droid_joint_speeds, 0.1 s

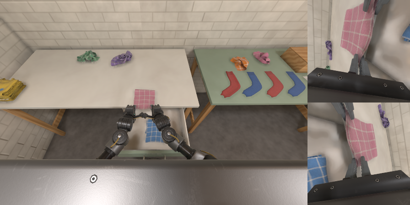R joints 7 1 -47 85 23 -33 -72, 537 13 814, 80 29 -52, 55 0 84, 13. L joints -1 7 -32 96 23 -36 -81, 536 139 815, 84 -9 -54, -54 0 -84, 6. Torso joints 845. Base. Head 0 57. Camera 119 0 1528, 54 0 -84, 0 -100 0

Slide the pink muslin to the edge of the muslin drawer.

[-0.01, 0.00, -0.01, -0.08, 0.00, 0.09, 0.02, 0.63, -0.01, 0.01, 0.00, -0.04, -0.01, 0.07, 0.03, 0.65, 0.000, 0.000, 0.000, 0.00, 0.00, 0.00]
